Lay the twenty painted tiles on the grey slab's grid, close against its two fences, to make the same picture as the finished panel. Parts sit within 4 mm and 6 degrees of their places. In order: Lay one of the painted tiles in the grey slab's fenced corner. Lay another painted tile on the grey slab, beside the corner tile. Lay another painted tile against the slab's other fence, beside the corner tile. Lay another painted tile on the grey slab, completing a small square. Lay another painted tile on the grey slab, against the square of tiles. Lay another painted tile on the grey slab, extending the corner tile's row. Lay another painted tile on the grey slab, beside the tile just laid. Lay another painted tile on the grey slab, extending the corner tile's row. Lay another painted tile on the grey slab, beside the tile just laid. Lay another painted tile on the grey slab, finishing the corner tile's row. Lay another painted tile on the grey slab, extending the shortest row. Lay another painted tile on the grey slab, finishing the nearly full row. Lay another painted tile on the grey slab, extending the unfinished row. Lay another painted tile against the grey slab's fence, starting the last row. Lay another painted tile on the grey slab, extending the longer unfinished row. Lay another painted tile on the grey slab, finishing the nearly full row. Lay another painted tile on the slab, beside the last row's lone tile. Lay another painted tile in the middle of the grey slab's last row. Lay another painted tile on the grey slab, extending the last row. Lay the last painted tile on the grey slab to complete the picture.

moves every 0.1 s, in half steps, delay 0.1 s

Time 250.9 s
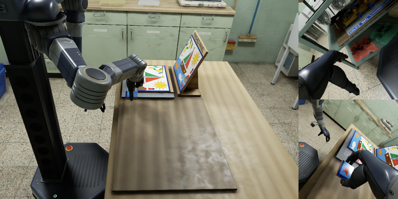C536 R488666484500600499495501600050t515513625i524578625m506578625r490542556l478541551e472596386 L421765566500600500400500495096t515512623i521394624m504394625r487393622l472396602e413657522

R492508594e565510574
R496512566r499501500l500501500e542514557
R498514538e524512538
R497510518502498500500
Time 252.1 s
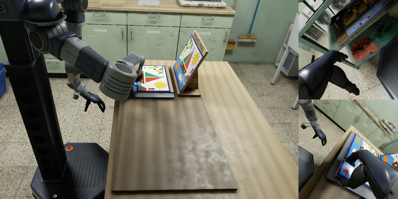C536 R487675500500600500495500600051t515513625i524578625m506578625r489543556l478542551e482603400 L421765566500600500400500495096t515512623i521394624m504394625r487393622l472396602e413657522

R502506500t500499500i500501500m500501500
R500498498504500500500t500498500i500502500m500502500
R498492498510502501500t500497500i500503500m500504500
R496490496516502501500t500496500i500504500m500504500
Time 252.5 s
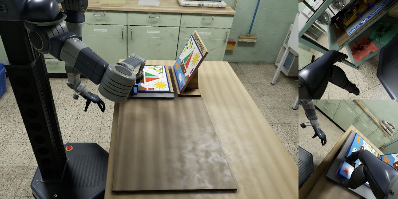C536 R488675500500600505494495600056t515510625i524581625m506581625r489543556l478542551e481604398 L421765566500600500400500495096t515512623i521394624m504394625r487393622l472396602e413657522

R492490496522500501500i500505500m500505500r500498503l501498502
R494492504522500501500i500504500m500504500r500499503l500499503e466530472
R495494512518500501500r501498507l501498506
R499500520r500500504
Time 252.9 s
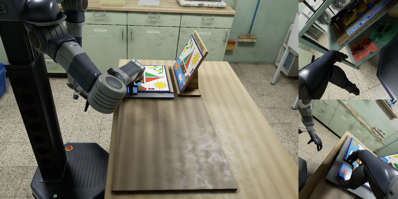C536 R487673501499598519495481598064t515507625i524586625m506586625r490541560l478540554e474611393 L421765565500600500400500495096t515512623i521394624m504394625r487393622l472396602e413657522

R502502526r500500504l500500503
R502502526t500501500r500500502l500500502
R501500520r500500502
R497498510
